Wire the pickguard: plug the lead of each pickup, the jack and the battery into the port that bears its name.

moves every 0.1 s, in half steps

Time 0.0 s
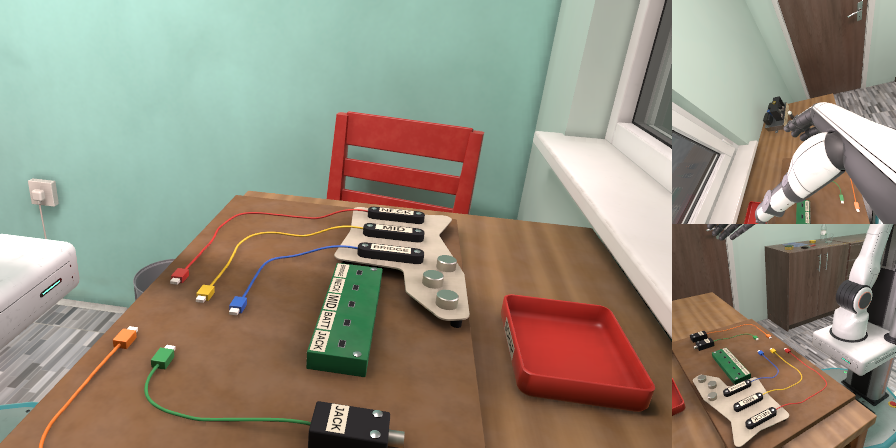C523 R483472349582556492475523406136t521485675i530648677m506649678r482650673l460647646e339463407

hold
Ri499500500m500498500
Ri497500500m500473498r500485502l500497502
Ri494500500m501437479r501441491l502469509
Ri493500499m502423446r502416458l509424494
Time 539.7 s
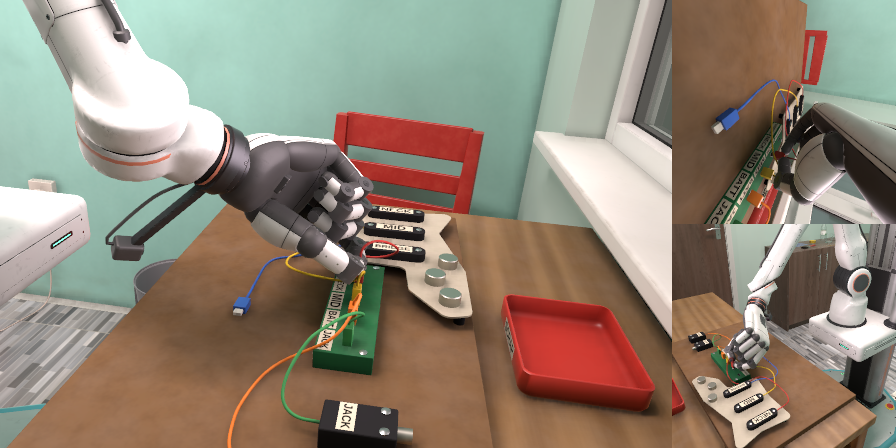C523 R513567385581556482514510598000t522552654i526580657m509564589r485561579l469559572e399443389

Rt504515493
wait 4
R499504501
hold
hold
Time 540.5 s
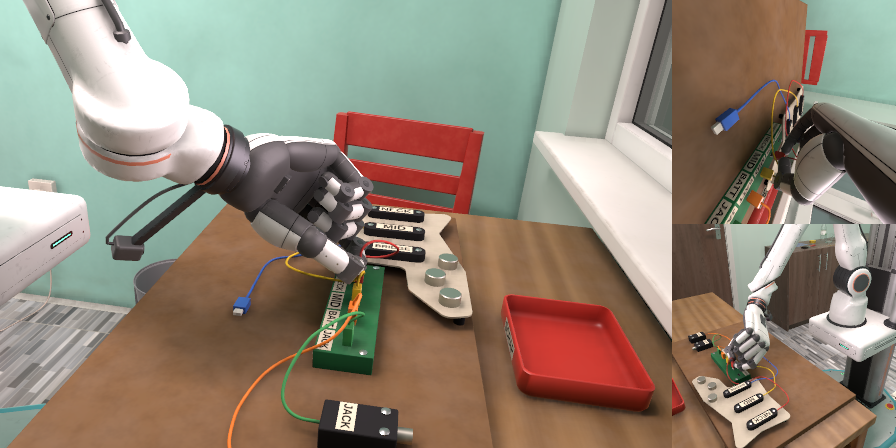C523 R513567385581556482514510598000t522552654i526580657m509564589r485561579l469559572e399443389

R500504500
hold
R499506501
hold
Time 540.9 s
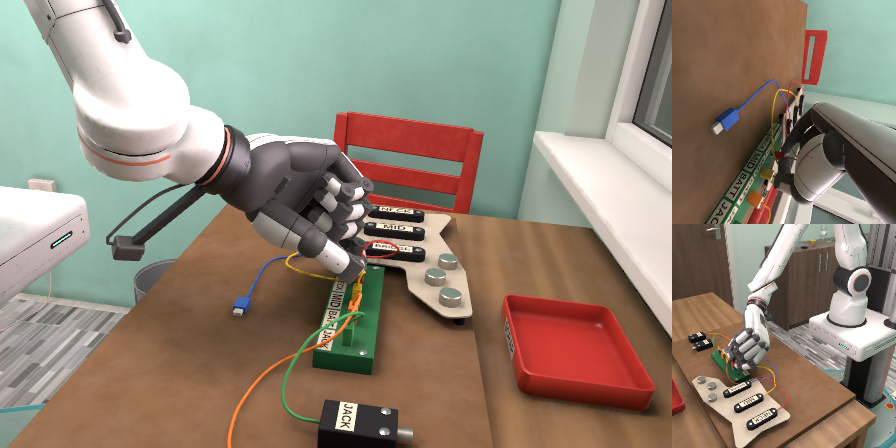C523 R513568385581556482514510598000t522552654i526580657m509564589r485561579l469559572e399443389

hold
hold
hold
R500502500t504514494i503485492
R500500500t504512495i503487493
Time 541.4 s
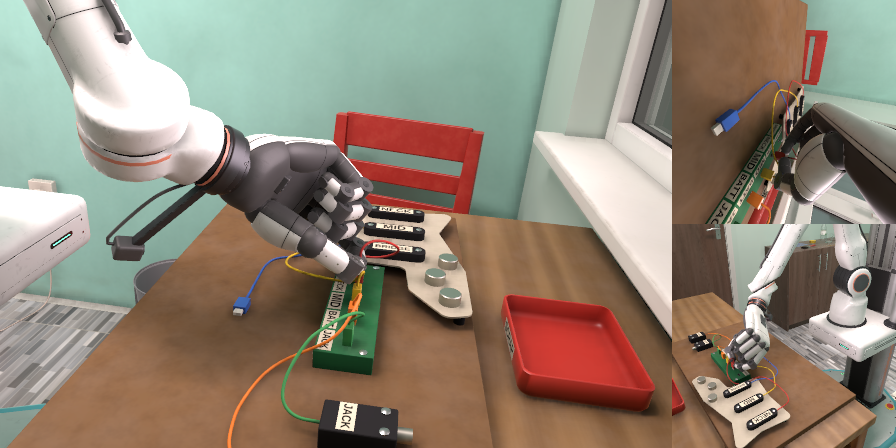C523 R513568385581556482514510598000t522552654i526580657m509564589r485561579l469559572e399443389

R500498500t504511495
R500496500t504511496i502488494
R500496500t503510496i501489494
R500496500
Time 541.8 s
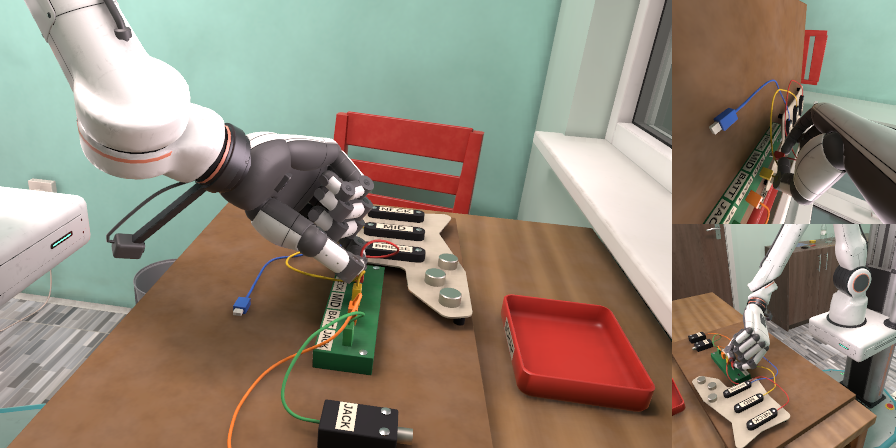C523 R513567385581556482514510598000t523552654i526580657m509564589r485561579l469559572e399443389

Rt503510496
Ri502490495
hold
hold
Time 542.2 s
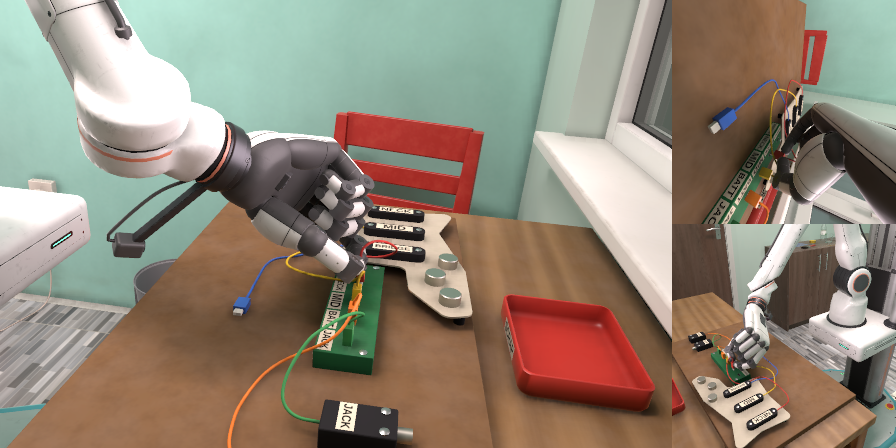C523 R513567385581556482514510598000t524551655i526580657m509564589r485561579l469559572e399443389

R497498500
hold
R499498499
R499498496
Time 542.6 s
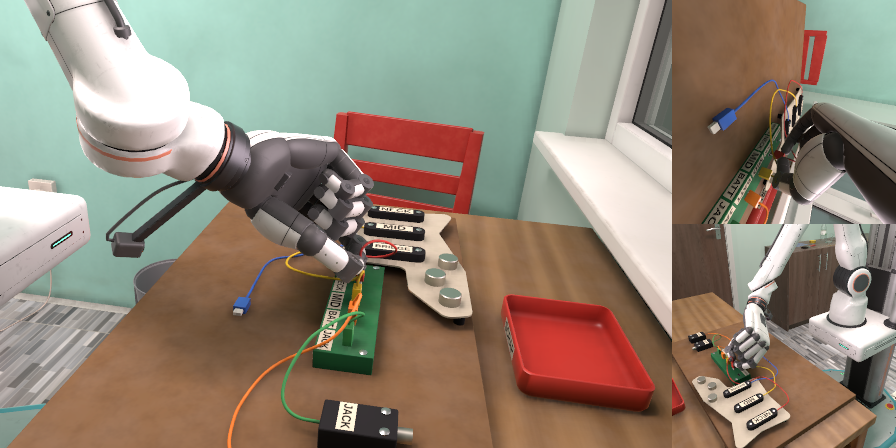C523 R513567385581556482514510598000t524551655i526580657m509564589r485561579l469559572e399443389

hold
R499500499
R499502499
hold
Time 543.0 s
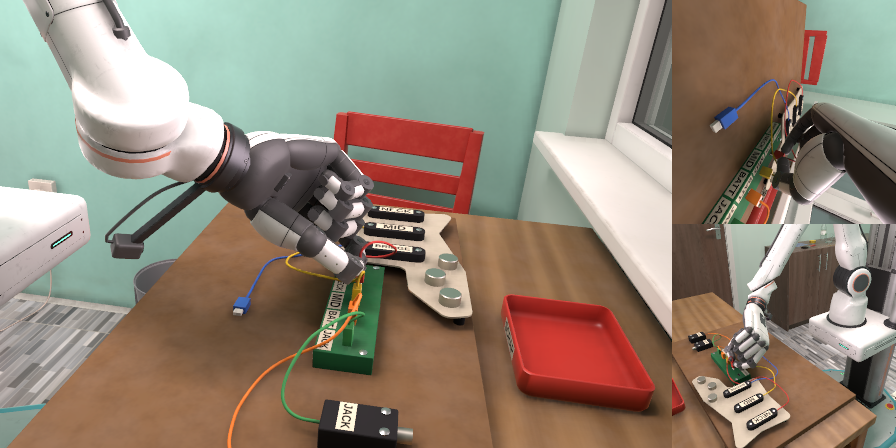C523 R513567384581556483514510598000t524551655i526580657m509564589r485561579l469559572e399443389

R497502500
R497502500500502500500
R500504500500500500500
R500504500500496500500
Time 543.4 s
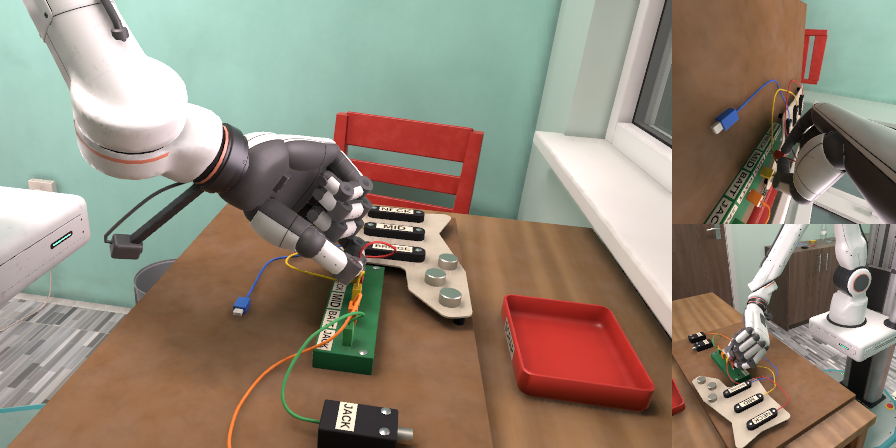C523 R513567384581556482515510598000t524551655i526580657m509564589r485561579l469559572e399443389

Rt502509496
R499504499500500500500
R500504500500502500500
R500504500
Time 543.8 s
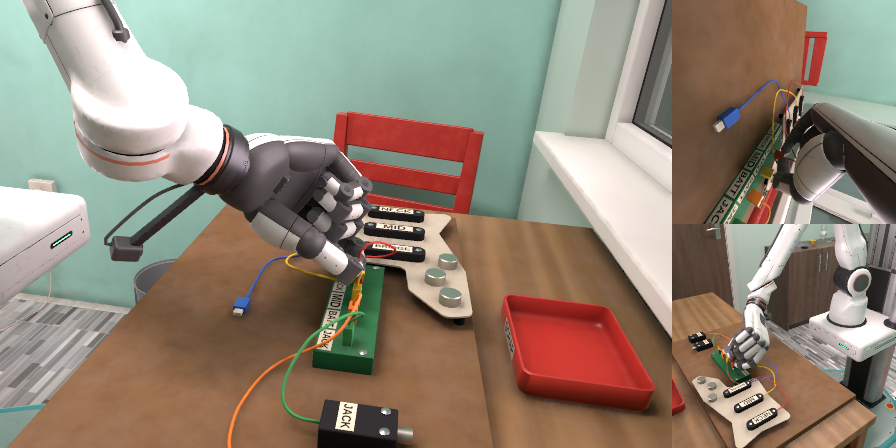C523 R513567384581556483514510599000t524551655i526580657m509564589r485561579l469559572e399443389

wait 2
R500502500
R500500500
hold
R500498500
hold
R503500500
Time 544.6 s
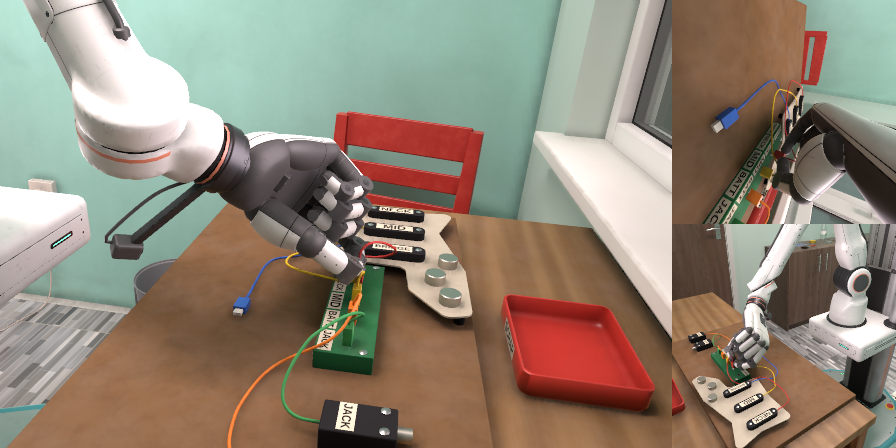C523 R513567384581556483514510599000t524551655i526580657m509564589r485561579l469559572e399443389

R501502499500498500500
hold
R500504500
R500506500500504500500
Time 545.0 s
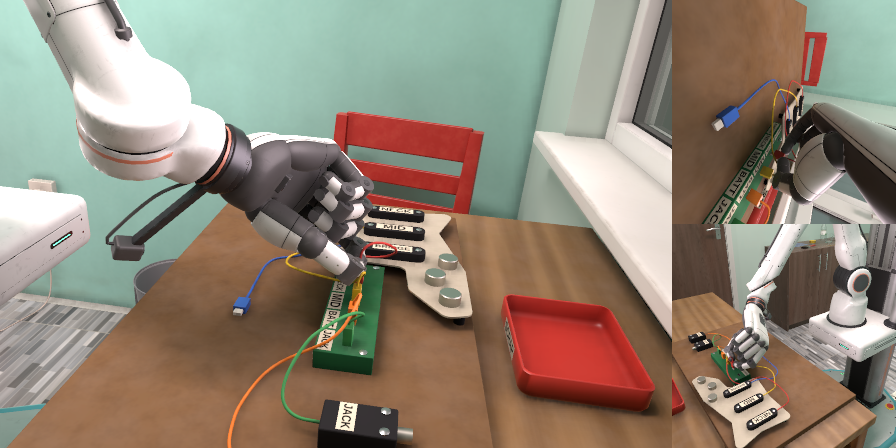C523 R513567384581556483513510599000t524551655i526580657m509564589r485561579l469559572e399443389

R500506500500502500500
R500506500500498500500
hold
R500504500
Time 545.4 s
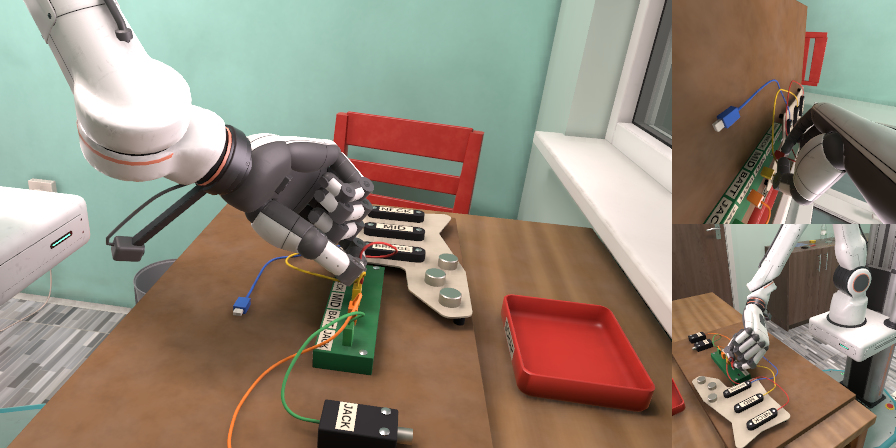C523 R513567385581556483513510599000t523551654i526580657m509564589r485561579l469559572e400443389

hold
hold
Rt503516493i503484492m500500502r500500501l501500501
R500506500t504525487i505477486
Rt505528485i506474483m500500501
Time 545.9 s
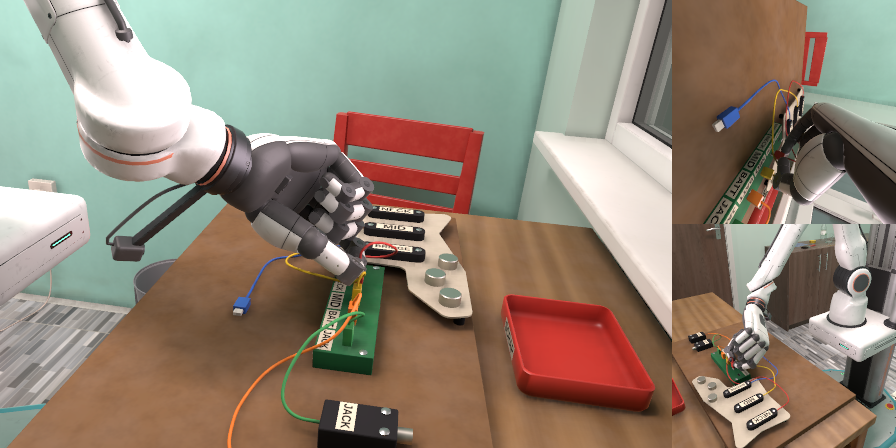C523 R513568385581556483513510599000t523551654i526580657m509564590r486561580l469559573e400443389

R500506500r500500499
R500508500m500500499
R499508501r500501499l500500499
R499510501
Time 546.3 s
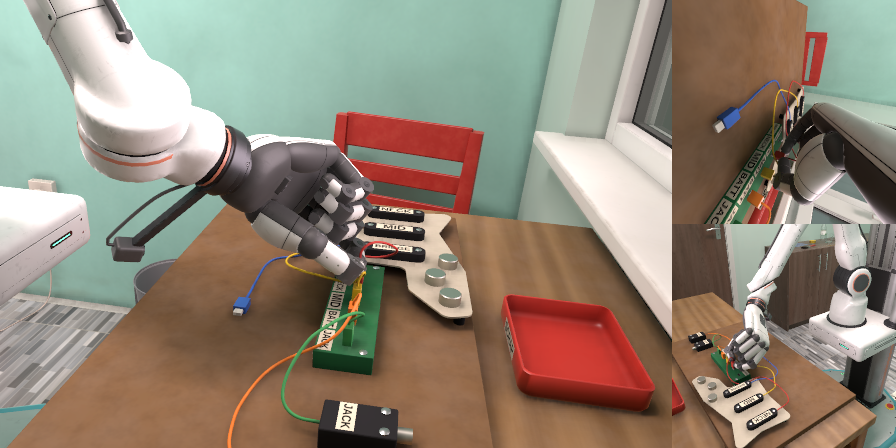C523 R513568385581556483513510599000t522552654i526580657m509564590r486561580l469559573e400443389

hold
hold
hold
R499510499
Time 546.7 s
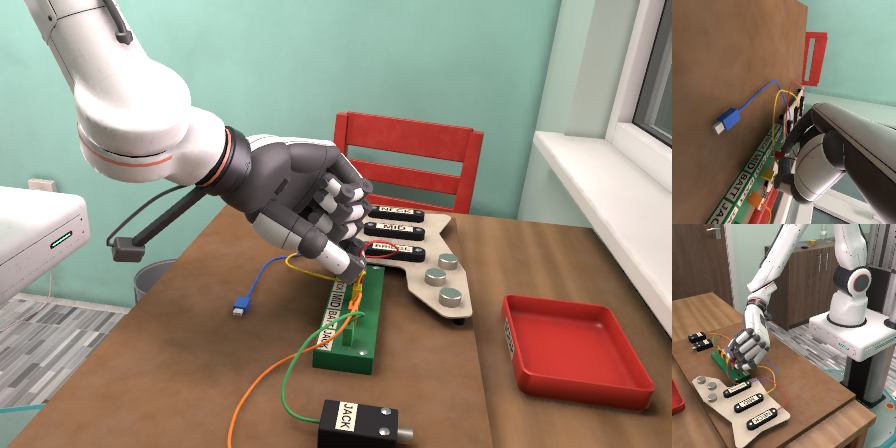C523 R513568385581556483513510599000t522552654i526580657m509564589r486561580l469559572e400443389

R499510499500502500500
R499512499
hold
hold
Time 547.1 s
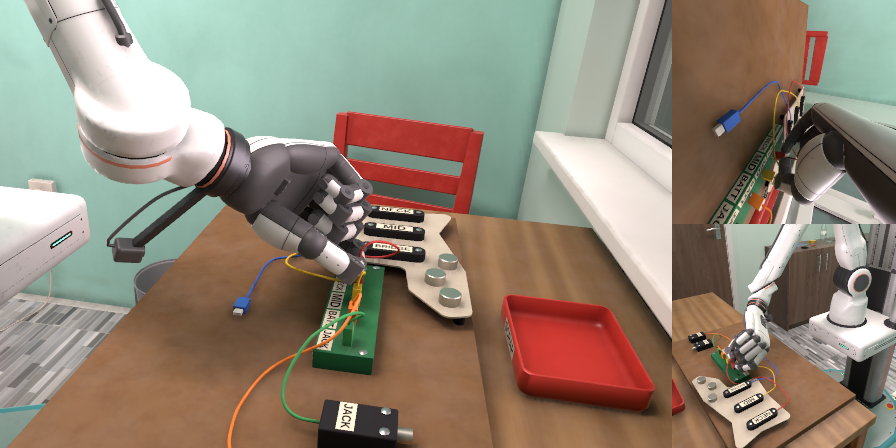C523 R513568385581556483514510598000t521552654i526580657m509564589r486561580l469559572e400443389

R500512497
hold
hold
hold
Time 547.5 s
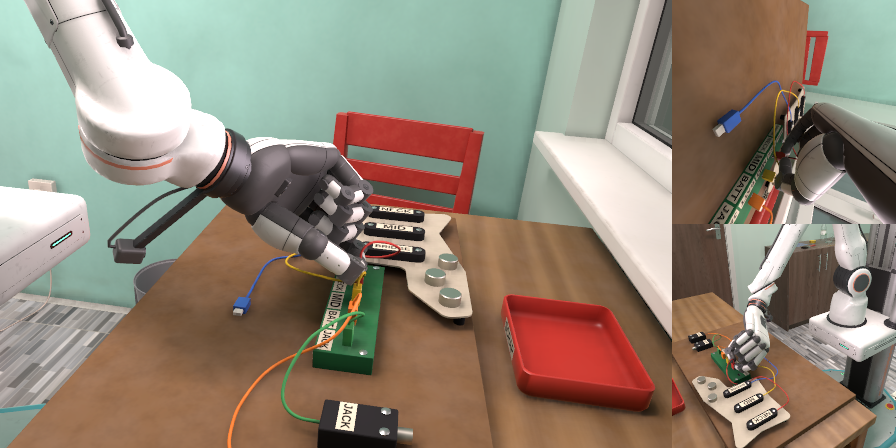C523 R513569385581556483514510598000t520552654i526581657m509564589r486561580l469559572e400444389

hold
R499508496503502500500
R497506494
R497506494504500499500
R497504494504500499500
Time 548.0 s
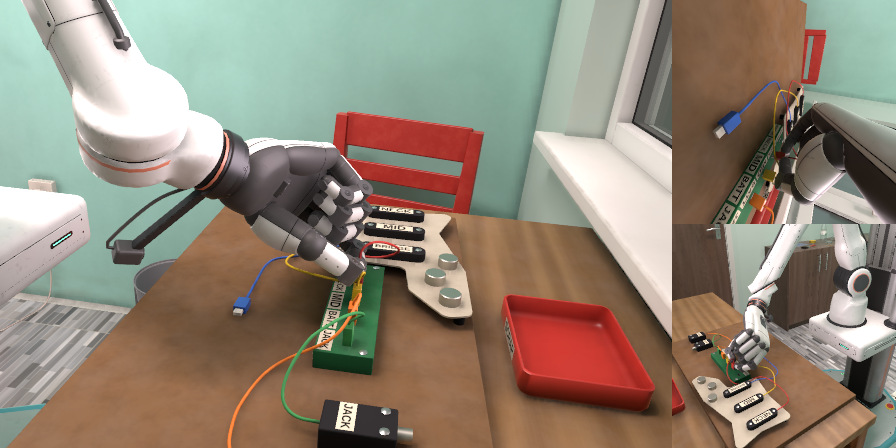C523 R513569385581556483515508599000t521553654i526581657m509564589r486561580l469559572e401444388

R499504493506500500500
R499506493506500500500
hold
R500508494
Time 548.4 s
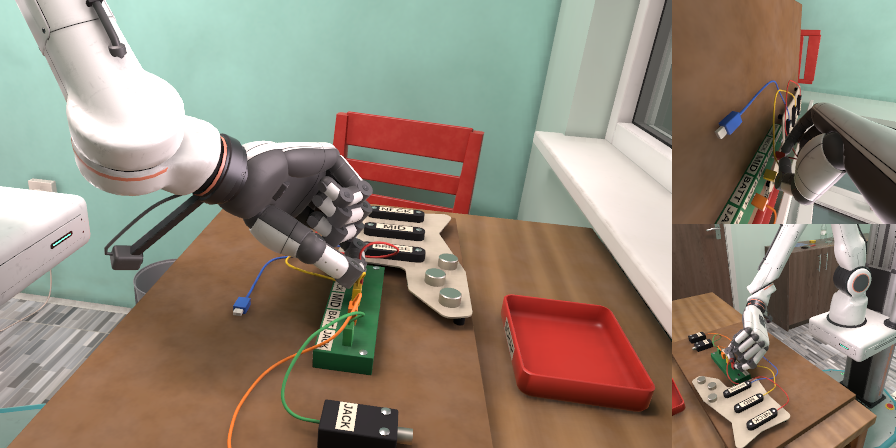C523 R513568385581557485515505599000t521553654i526581657m509564589r486561580l469559572e401444387

R500510494
hold
R499510496
hold
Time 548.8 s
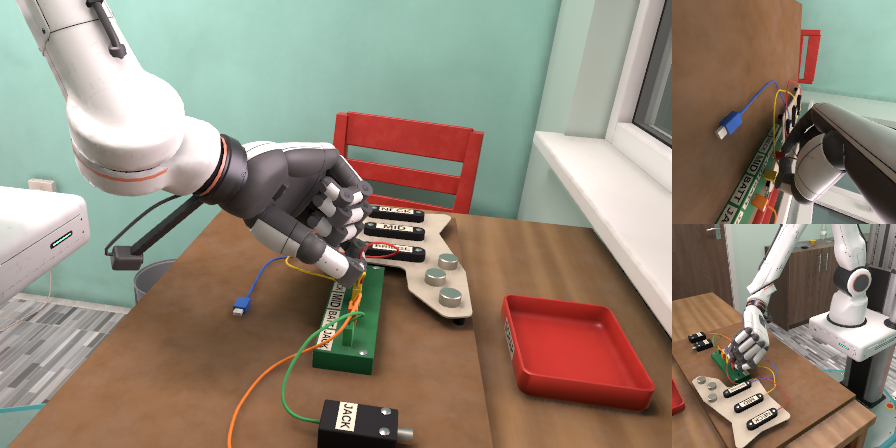C523 R513568385581557485515505599000t521553654i526581657m509564589r486561580l469559572e402444387

hold
R499512496
R499512496501500499500
R499514496
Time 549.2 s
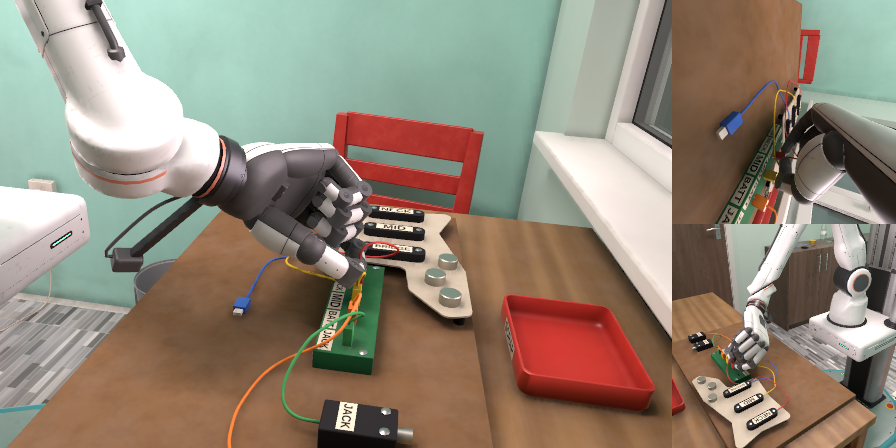C523 R513569385581556485515504599000t520553654i526581657m509564589r486561580l469559572e402444387

R499514496501500501500
R499514496501500501500
R499516496503500500500
hold
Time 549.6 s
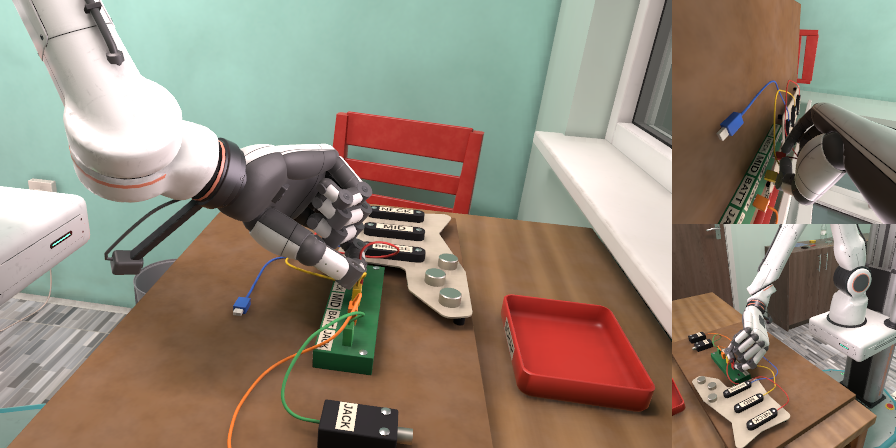C523 R513569385582556486515502599000t520553653i526581657m509564589r486561580l469559572e402445387

hold
R500512497
R500510497
R499508499
R500506500
R500504500
R500504500
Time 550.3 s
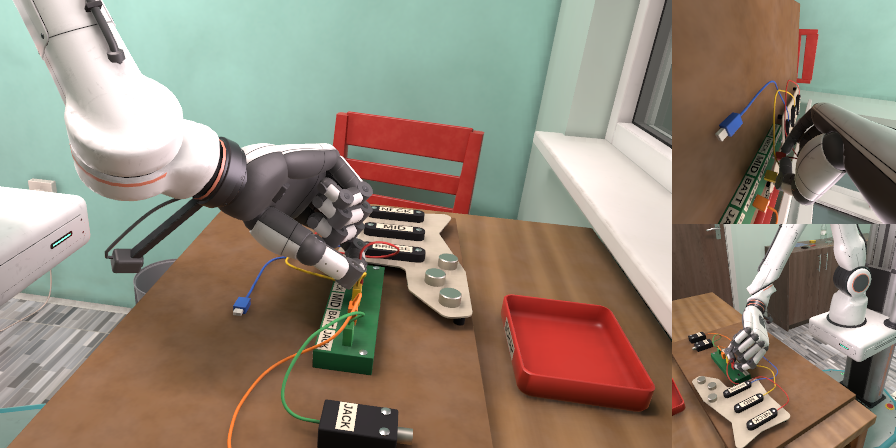C523 R513569385581557486515503599000t520553653i526581657m509564589r486561580l469559572e402444387

R500506503
R500508503500500500500
R500508500500502500500
R500510500
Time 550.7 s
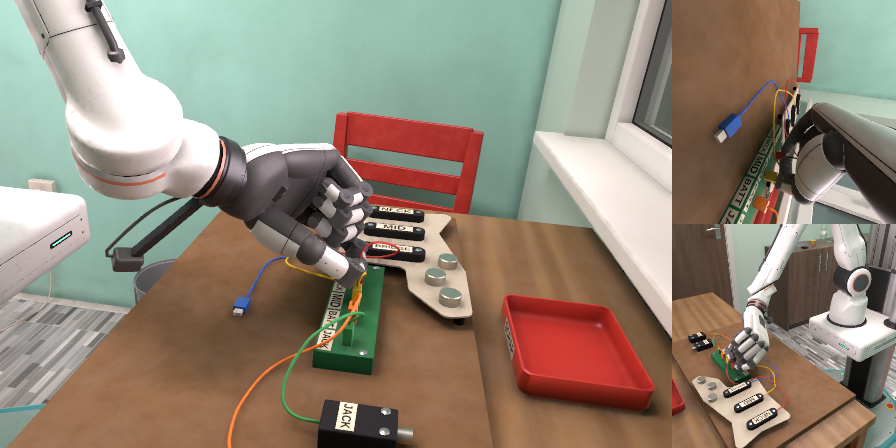C523 R513569385581557485516503599000t520553653i526581657m509564589r486561580l469559572e402444387

hold
hold
R499510501500502500500
R499508501500504500500
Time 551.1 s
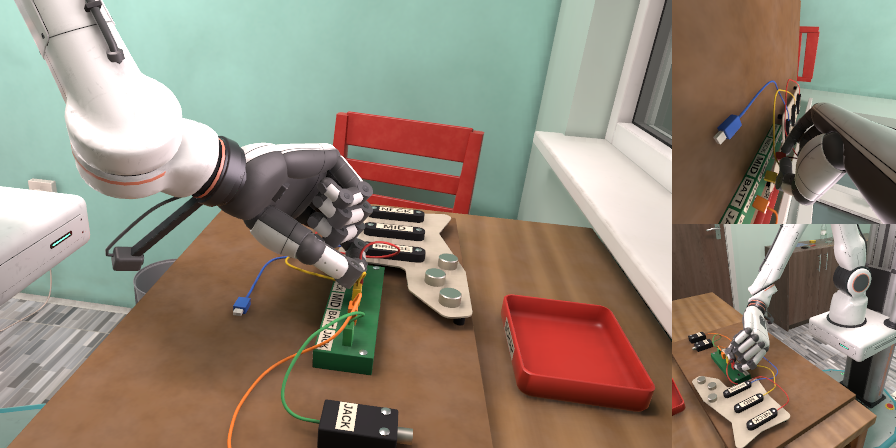C523 R513569385581556484517503599000t520553653i526581657m509564589r486561580l469559572e402444387

R499508501500506500500
R500510500500506500500
R499510499500506500500
hold
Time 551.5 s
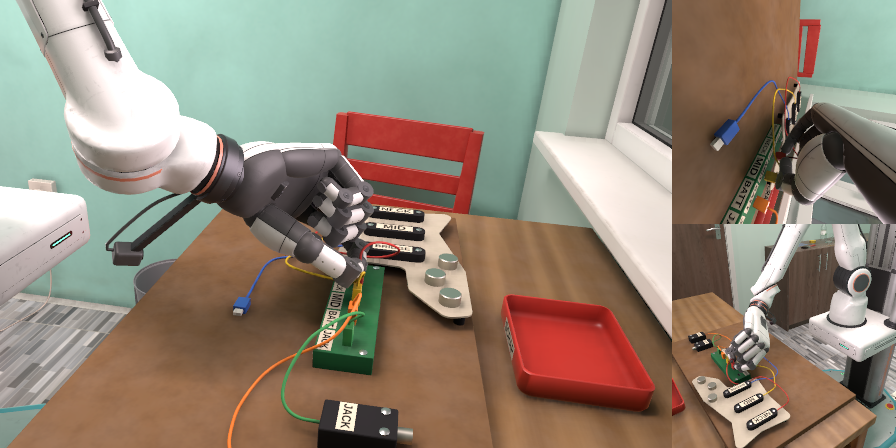C523 R513569385580556481521503598000t520553653i526581657m509564589r486561580l469559572e401444388

R499512499
R499512499501502501500
hold
hold
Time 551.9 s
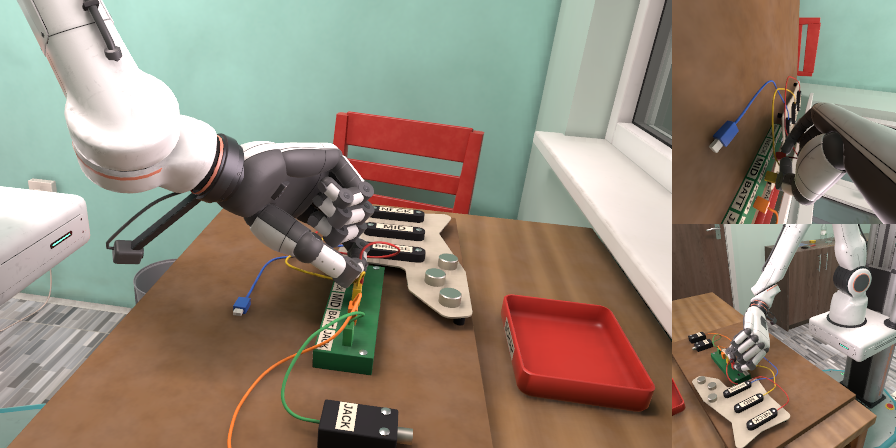C523 R513569385580557480522503597000t520553653i526581657m509564589r486561580l469559572e401444389

R497510500t508523488i505476485
R499508501500498500500t507520490i504479487m500501499
R499506501501496499500t507518492i504481489
R499504501501496499500t507516493i503482490
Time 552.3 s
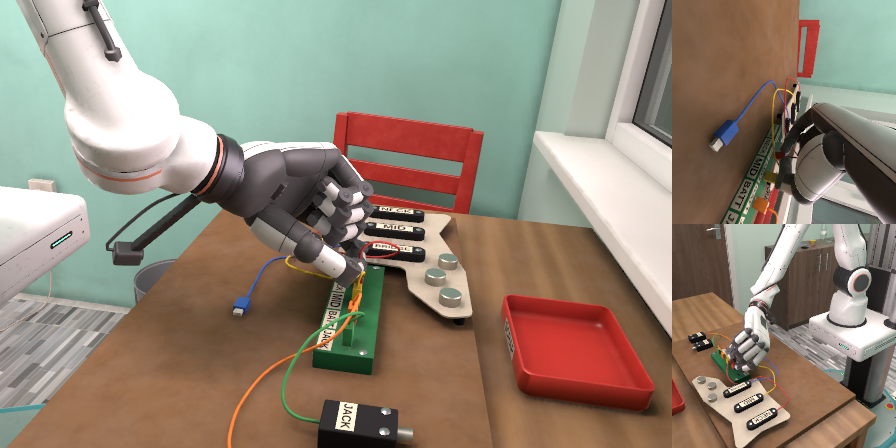C523 R513569385581556482521503598000t520553654i527580657m509564589r486561580l469559572e401444388

R499504501500496500500t506515493i502483490
R499502501
Rt505515493i500484491
Rt505514494i502485492
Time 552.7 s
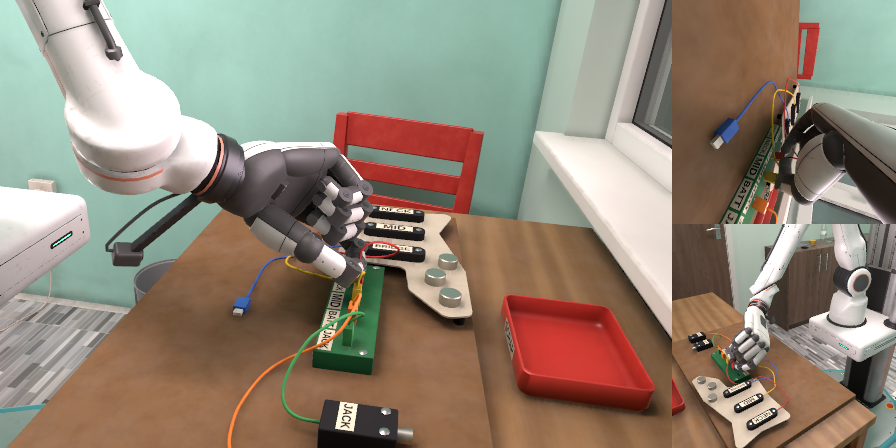C523 R513568385581556482519503598000t521552654i527580657m509565589r486561580l469559572e401444388

hold
hold
hold
R499504501t506517492i504483490
R499506501t506518492i504482490
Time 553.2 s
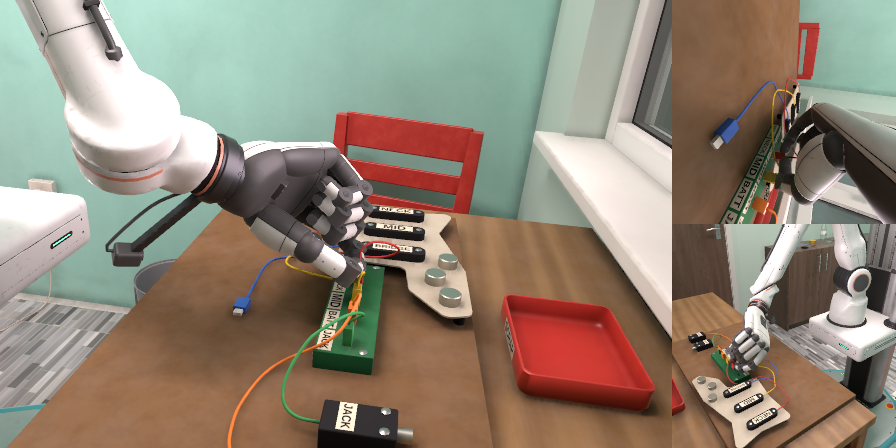C523 R513568385581556483519503598000t521552654i532579657m509564589r486561580l469559572e401444388

hold
R500508500
R497514497t507518491
hold
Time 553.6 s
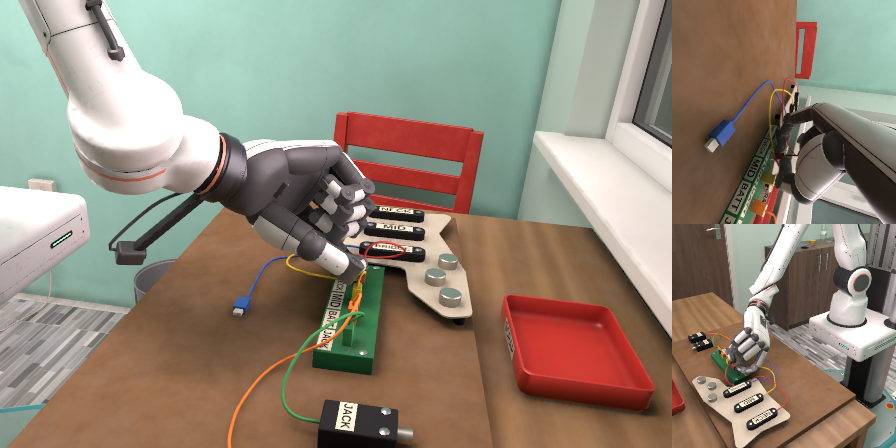C523 R513568386581557483520501598000t520553654i538577657m509564589r486561580l469559572e401444388

R496516496
R496518496
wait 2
R496516496t506515493i491488493
R496514496t506513494i491490494
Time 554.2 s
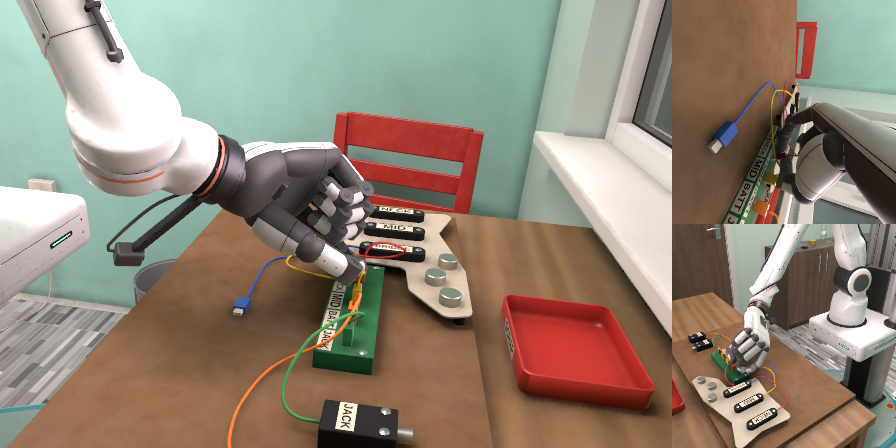C523 R513569385580557483520502598000t518553654i532579658m509564589r486561580l469559572e401444388

R499508496t507511495
R500498500t507511495
R500496500i501488493
R500496500t506510496
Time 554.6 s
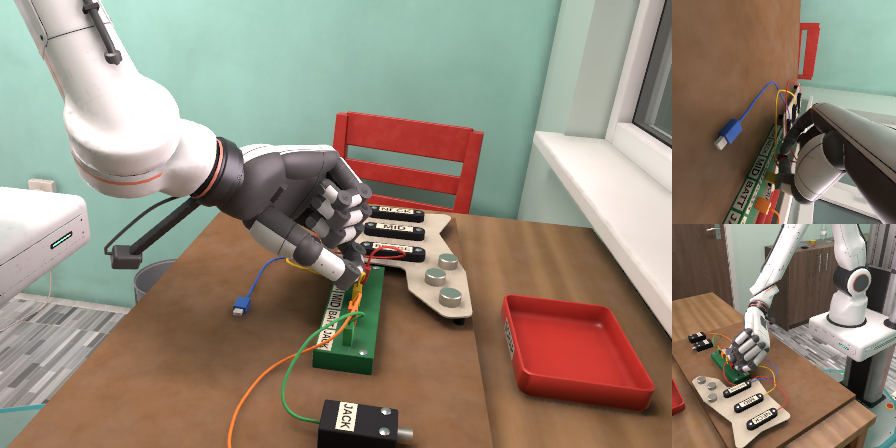C523 R513569385581557483519503598000t520552655i527580658m509564589r486561580l469559572e401444388

R500496500i500490494
R500496500t505510496
Rt503508497i500492496
Rt503506497i501494497m500499501l501500501
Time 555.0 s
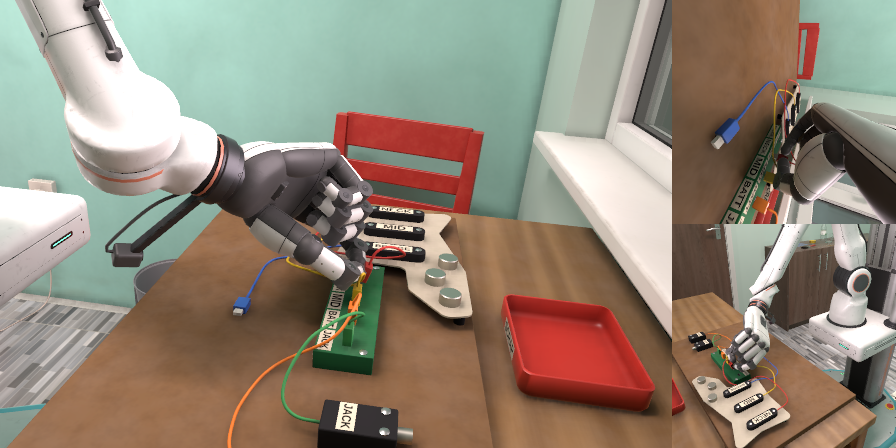C523 R513569385581557483519503598000t523551656i526579658m509564588r486561580l469559572e401444388

Rm500499503r500499501l501500502
Rr500499502l501499502
Rm500499503r500499502l501499502
hold
hold
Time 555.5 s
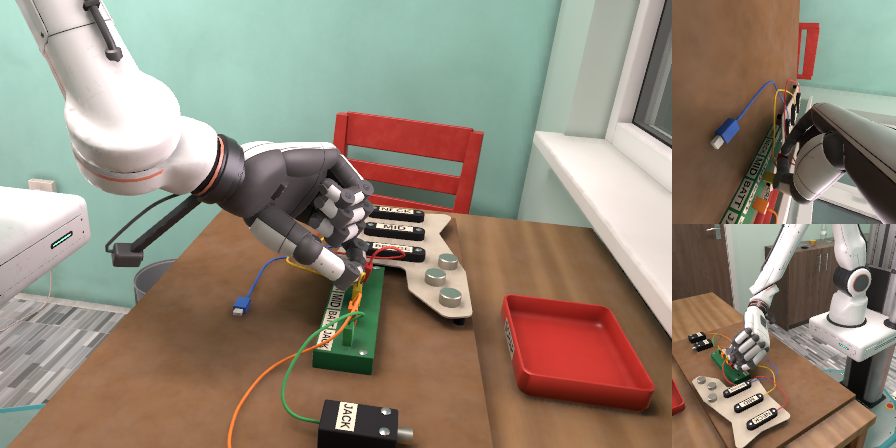C523 R513569385581556483519503598000t523551656i526579658m509562592r486560582l469558575e401444388

hold
R499502499
R499504499m500500501r500499501l501500501
hold
R500506500t502507497m500501500r499500500
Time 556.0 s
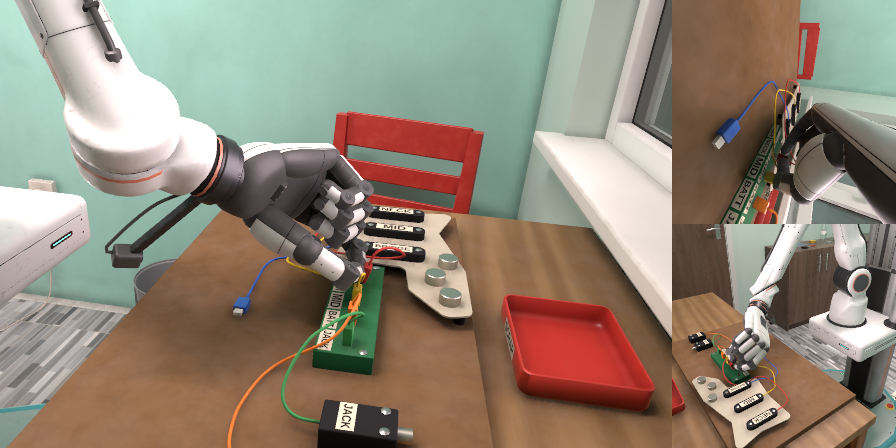C523 R513569385581556483519503598000t523551656i526580658m509562593r486559583l470558575e401444388

Rt502508496i501493496m500501498r499501498l500501499
Rt502509496i501492496r500501497l500501498
Ri502491495m500501498r500501497l500501498
Rt503510496m500501498
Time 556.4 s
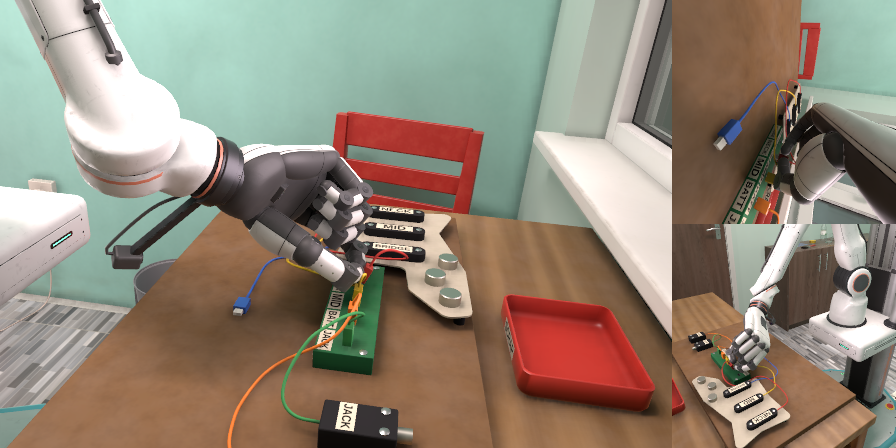C523 R513569385581556482519503598000t522551656i526580658m509564591r486560581l469559573e401444388

Rl500500499
R500502497r500501499
hold
R499504499
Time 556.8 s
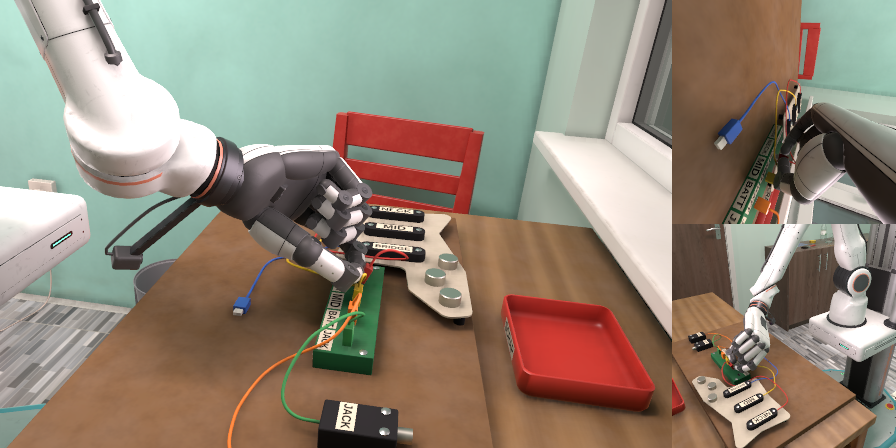C523 R513569385581556482519503598000t522552656i526580658m509564589r486561580l468559572e401444388

hold
R497504500
R496506499
R494504500
R494504500
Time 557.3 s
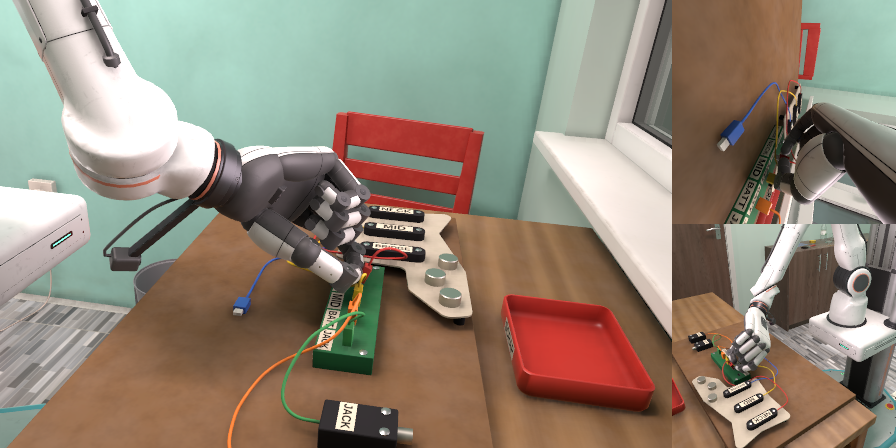C523 R512570385581556482519503598000t522552656i526580658m509564589r486561580l468559572e401444388

Rt503508496
R496500499t503506497i501493497
Rt503507497i501493496
R497500500t502508496i501492496
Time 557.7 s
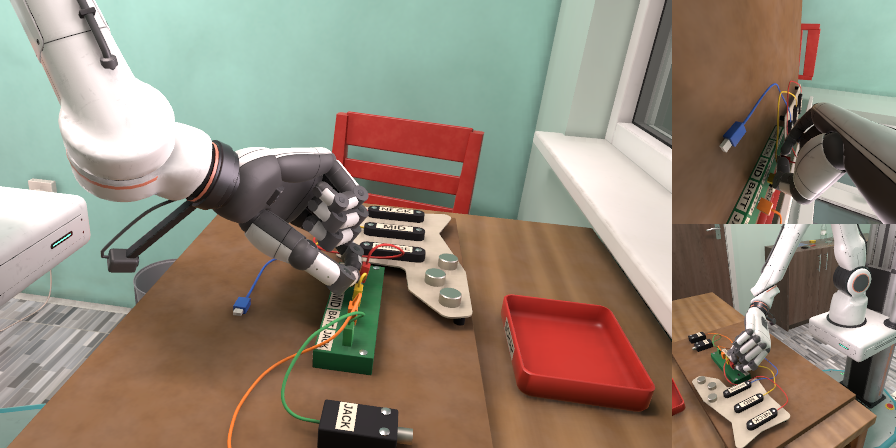C523 R512570385581556483519503598000t524551656i526580658m509564589r486561580l468559572e401444388

Rt501506497i501494497m500499501
Rm500499502r500499502l501500502
Rm500499503l501499502
Rr500499503l501499502
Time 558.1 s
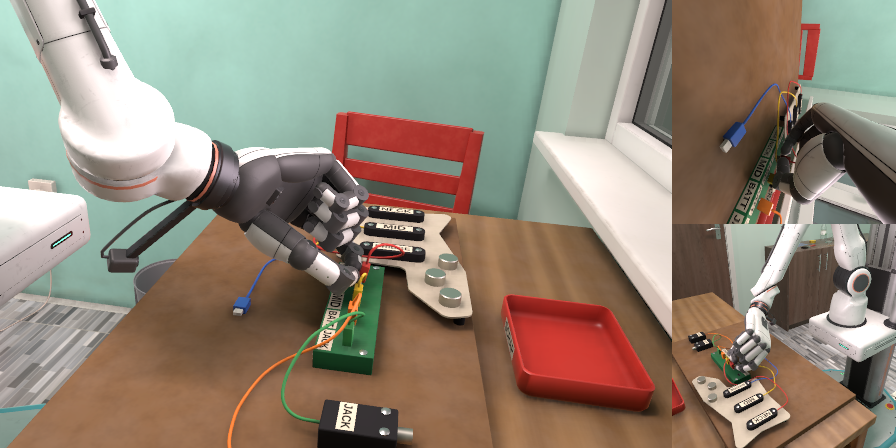C523 R512570385581556483519503598000t524551656i526580658m509563591r486560581l469559574e401444388

R500496500
R500492500
R499488499
R497486500
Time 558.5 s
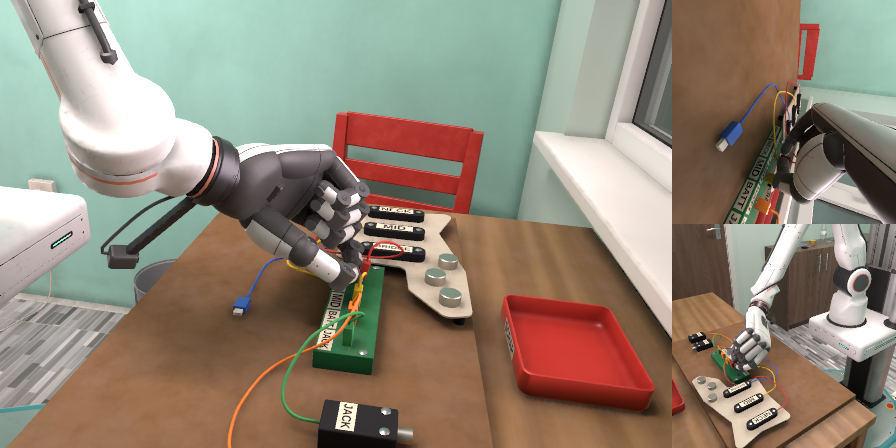C523 R512569385581556483519503598000t524551656i526580658m509563592r486560583l469558575e400444388

R493480501m500500501l501500501
R489476503501498501500
R483478503501490507500
R483482503503484514500
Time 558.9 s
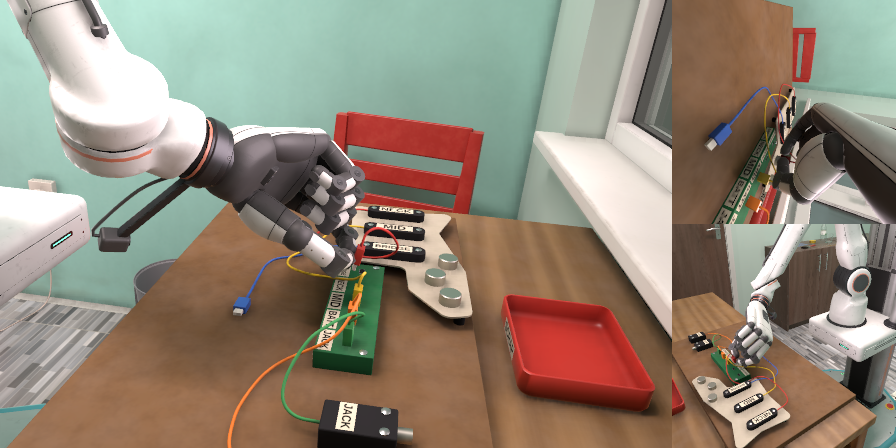C523 R509564386580558486516503599000t524551656i526580658m509563593r486560583l469558576e396442390

R482486501504480518500
R480490503503480520500t501507497i501493497m500500499r500500499l500500499
R479492501503480523500i501492496m500500498r500500498l500501498
R477494503503480523500t501508496m500501497r499501497
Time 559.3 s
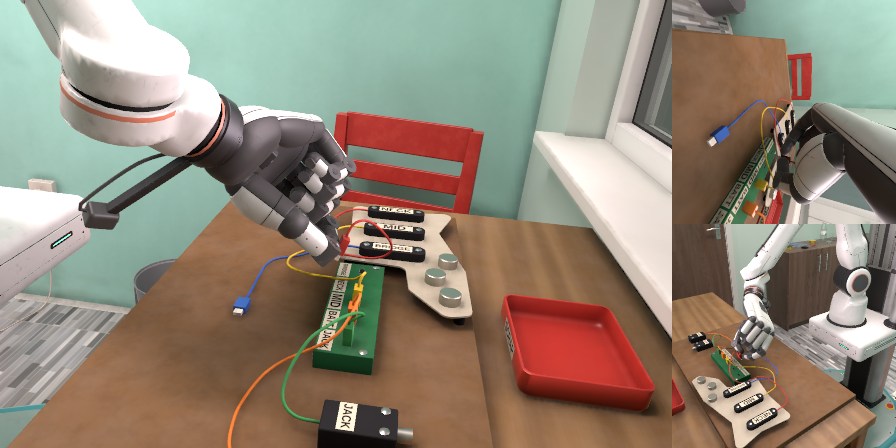C523 R505563387572569498501502600000t524551656i526580658m509563592r486560582l469558575e395442389

R477496503501480521500t502509496i502491495l500501498
R476496504500480523500t502510496
R476498504500482523500m500500499r500501499
R476498504498482524500
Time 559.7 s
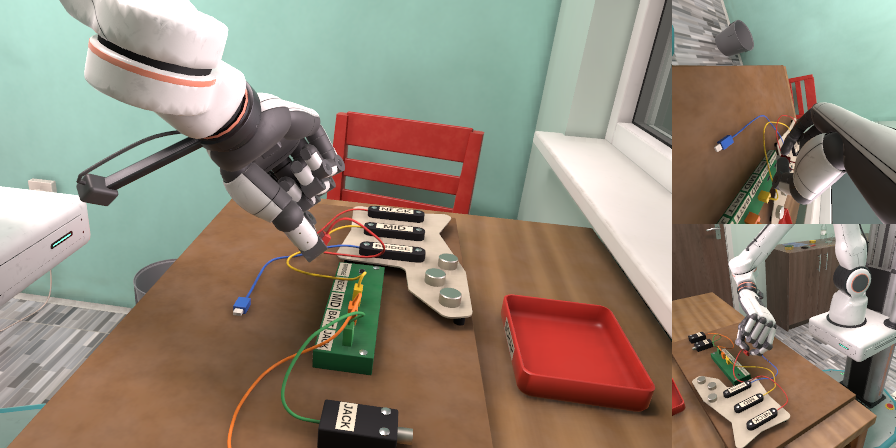C523 R499563388559580508486500599000t524551656i526580658m509564590r485561580l468559573e397443388

R474500505498482524500t501508496r500500499
R474500505497482523500t501509495r500500499
R475502503495484524500
R475502503495484524500
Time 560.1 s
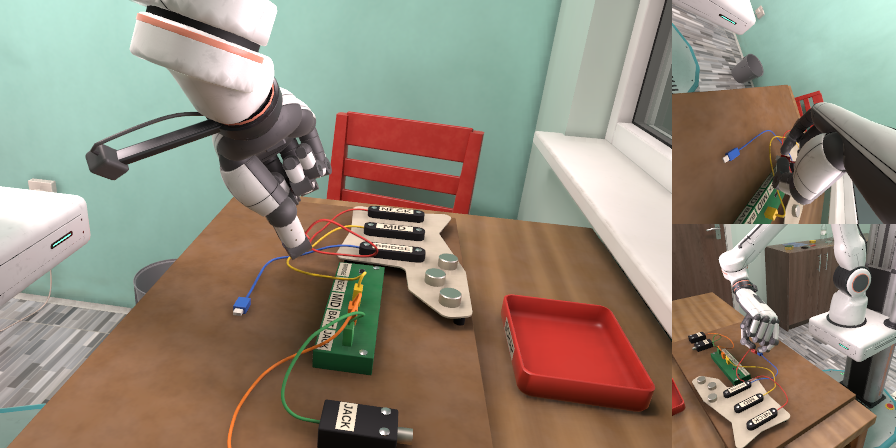C523 R493563390545588513474499597000t524551656i526580658m509564589r486561580l468559573e401444387

R474502505494484523500
R477502505493484524500
R476504504493486524500t501509496
R476506504491486523500
